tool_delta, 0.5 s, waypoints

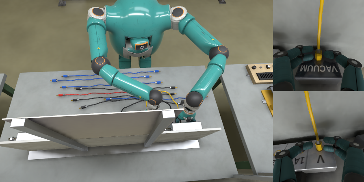R 106 867 202, 1 94 -35, 100 -2 -2, 24, tips 0 -21 129, 12 20 130, -12 20 130. L 280 869 212, 0 96 -26, 100 1 1, 24, tips 0 21 129, 12 -20 130, -12 -20 131. Base. Camera 931, 3 90 44, 100 -3 0

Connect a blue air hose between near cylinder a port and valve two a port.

R500500483499501498503t500499501i500502500m500502500 L500499483499499500503t500502500i500499500m500498500 B500500500
